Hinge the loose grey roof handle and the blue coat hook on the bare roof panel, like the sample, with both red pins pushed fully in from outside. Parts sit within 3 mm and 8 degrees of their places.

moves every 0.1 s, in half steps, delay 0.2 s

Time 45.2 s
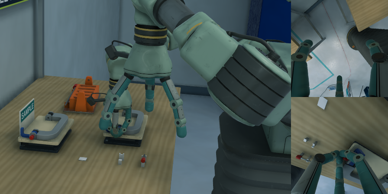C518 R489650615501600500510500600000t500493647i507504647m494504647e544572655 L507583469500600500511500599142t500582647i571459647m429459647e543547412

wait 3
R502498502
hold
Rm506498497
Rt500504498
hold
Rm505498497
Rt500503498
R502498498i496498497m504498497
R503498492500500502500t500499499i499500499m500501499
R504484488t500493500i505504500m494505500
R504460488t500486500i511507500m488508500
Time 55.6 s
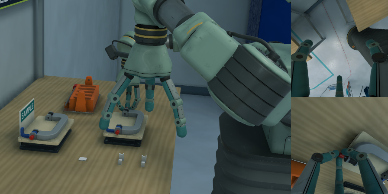C518 R495650678500600497491497400012t500489646i514507647m486507647e565581669 L507583469500600500511500599142t500582647i571459647m429459647e543547412

Rt500495501i501502500m499502500
hold
hold
hold
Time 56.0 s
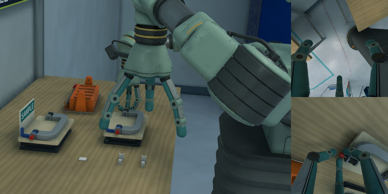C518 R495650678500600497491497400023t500482646i517509646m483509647e565581669 L507583469500600500511500599142t500582647i571459647m429459647e543547412

R504498503
R505498509
R506498517
R505498521502502500500t500506500i495498500m505497500
R504498519504502501500
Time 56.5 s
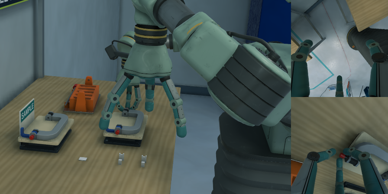C518 R496650679500600497491497400023t500481647i517509647m483510647e565581669 L507583469500600500511500599142t500582647i571459647m429459647e543547412

R502498512506502501500t500506500i495497500m505497500
R503498508t500506500i495497500m505497500
Rt500506500i495497500m505497500
R502496498t500506500i495497500m505497500
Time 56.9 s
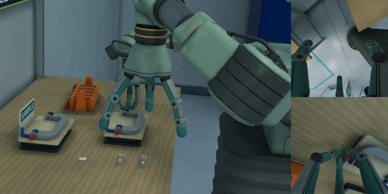C518 R496650682500600499490499401012t500487647i512507647m488507647e565581669 L507583469500600500511500599142t500582647i571459647m429459647e543547412

R503496494t500506499i495497499m506497499
R502496488t500503499m504498499
R500496484t500505498i494496497m506496497
R500496482
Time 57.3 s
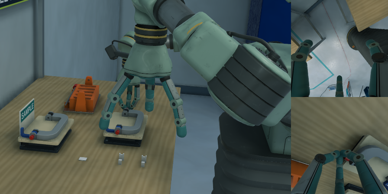C518 R496650682500600500490500401000t500493647i508505647m493505648e565581670 L507583469500600500511500599142t500582647i571459647m429459647e543547412

R501498480
R501498480
R500498484
hold
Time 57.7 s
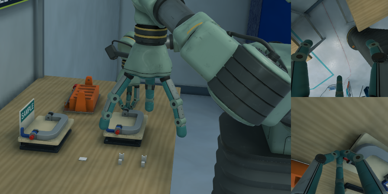C518 R496650680500600500490500401000t500494647i507504647m493504647e565581670 L507583469500600500511500599142t500582647i571459647m429459647e543547412

Rm506497497
Rt500505497
hold
Ri495498497
R503496496m505498497
R504496503t500502498i497500498m503499498
R505492507500498500500t500499499i500501499m500501499
R513476510t500488500i509507500m491506500
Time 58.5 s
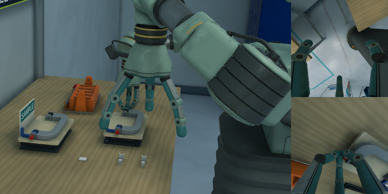C518 R496650679500600500490500401000t500493647i507503647m493503647e565581670 L507583469500600500511500599142t500582647i571459647m429459647e543547412

R521452509t500483500i517510500m483510500
R537422509t500479500i518511500m482511500
R551400511t500487500i513507500m487507500
R561384512t500493500
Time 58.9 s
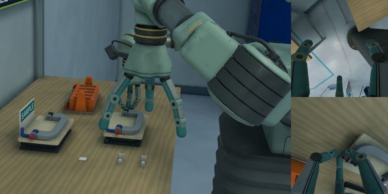C518 R497648680500600500490500400017t500483647i514508646m486508647e567580670 L507583469500600500511500599142t500582647i571459647m429459647e543547412

R565382513
R559394510500500498500
R548412506
R530444504
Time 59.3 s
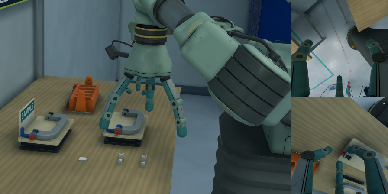C518 R505631682499600500490500400045t500470647i526515646m474515647e576573674 L508583469500600500511500599142t500582647i571459647m429459647e543547412

hold
hold
hold
R502496498
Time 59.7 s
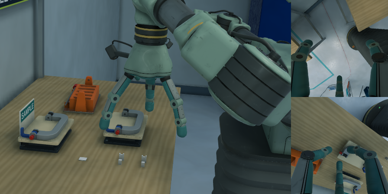C518 R511620683500600500490500400045t500470647i527516646m474515647e581569675 L508583469500600500511500599142t500582647i571459647m429459647e542547412

hold
hold
hold
hold
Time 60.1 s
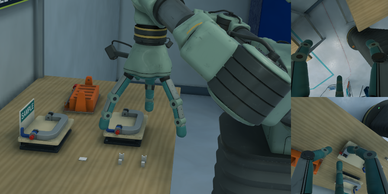C518 R511620684500600500490500400045t500470647i527516646m474515647e581569675 L507583469500600500511500599142t500582647i571459647m429459647e542547412

hold
hold
hold
hold
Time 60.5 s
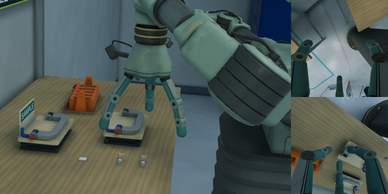C518 R511620684500600500490500400045t500470647i527516646m474515647e581569675 L507583469500600500511500599142t500582647i571459647m429459647e542547412

done
